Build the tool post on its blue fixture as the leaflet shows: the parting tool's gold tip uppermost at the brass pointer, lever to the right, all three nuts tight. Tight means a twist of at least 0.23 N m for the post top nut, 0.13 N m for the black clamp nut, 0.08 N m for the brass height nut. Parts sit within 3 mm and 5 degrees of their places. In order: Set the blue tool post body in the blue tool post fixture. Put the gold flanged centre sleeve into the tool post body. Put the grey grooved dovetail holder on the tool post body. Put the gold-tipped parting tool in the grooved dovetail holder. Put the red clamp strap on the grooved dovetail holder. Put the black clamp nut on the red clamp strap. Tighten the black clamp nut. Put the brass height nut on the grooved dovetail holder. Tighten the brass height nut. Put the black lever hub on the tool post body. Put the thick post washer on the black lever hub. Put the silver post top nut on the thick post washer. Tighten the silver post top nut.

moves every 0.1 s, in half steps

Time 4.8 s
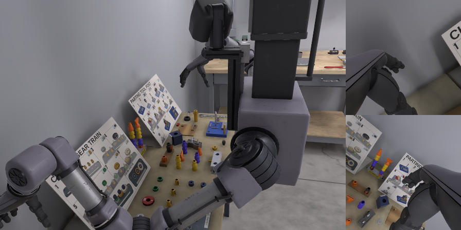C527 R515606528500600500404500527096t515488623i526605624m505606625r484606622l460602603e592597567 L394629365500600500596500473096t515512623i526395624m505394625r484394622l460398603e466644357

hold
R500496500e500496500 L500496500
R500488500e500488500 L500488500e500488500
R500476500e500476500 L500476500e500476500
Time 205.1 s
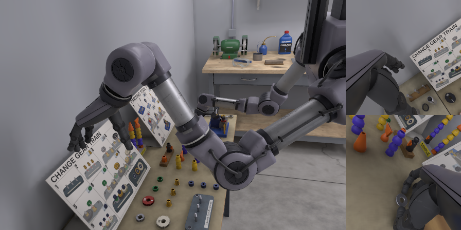C527 R510692547500600500412501452015t516526608i523567609m505543574r489540566l473538560e600635523 L453582376500600500596500473096t515512623i526395624m505394625r484394622l460398603e525597368

Ri500496500
Rt500501500i500496500
Rt500502500i500496500
Rt500503500i500496500
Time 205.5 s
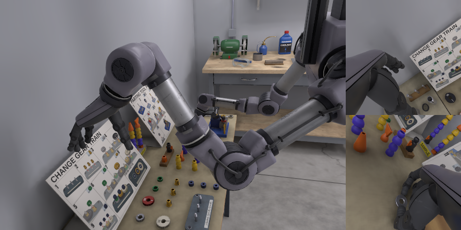C527 R510692547500600500413501452012t516527608i522563609m505543574r489540566l473538560e600635523 L453582376500600500596500473096t515512623i526395624m505394625r484394622l460398603e525597368

Rt500500499i500499500
Rt500502499i500497499m500500498r500500498l500500498
R502504499t500503498i500497498m500500497r500500497
Rt501505499i500496499m500500497r500500497l500500497
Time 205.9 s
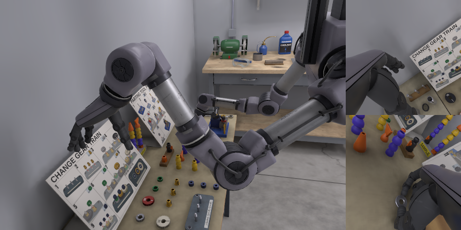C527 R510692547500600500412501452011t515527608i522563609m505544572r489540564l473538558e600635523 L453582376500600500596500473096t515512623i526395624m505394625r484394622l460398603e525597368

Rm500500497r500500497
Rm500500497r500500497l500500498
Rm500500497r500500497l500500498
Ri500496498m500500497r500500497l500500498
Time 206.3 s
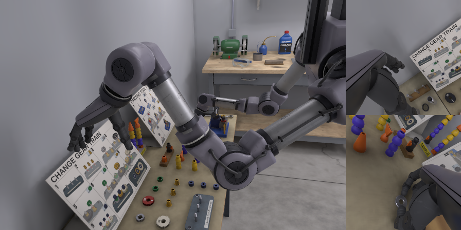C527 R510692547500600500412500452011t516527608i522563609m505544568r489540560l473538555e600635523 L453582376500600500596500473096t515512623i526395624m505394625r484394622l460398603e525597368

hold
Rm500500497r500501498l500501498
hold
R500498500
R500492500m500501499r500501499l500501499
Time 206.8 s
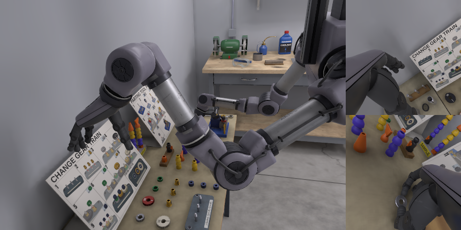C527 R510691547501600500413501452011t516527608i522563609m505544565r488541558l473539553e600635523 L453582376500600500596500473096t515512623i526395624m505394625r484394622l460398603e525597368

R500482500
R503474501
R504466502
R508458505
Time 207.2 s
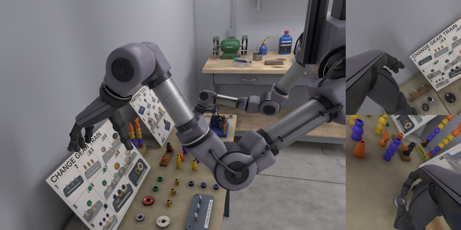C527 R511685547500600500412501452012t516527609i522563609m505545564r488542557l472539552e601635523 L453582376500600500596500473096t515512623i526395624m505394625r484394622l460398603e525597368

R513448511
R522444517
R532444522
R544444530
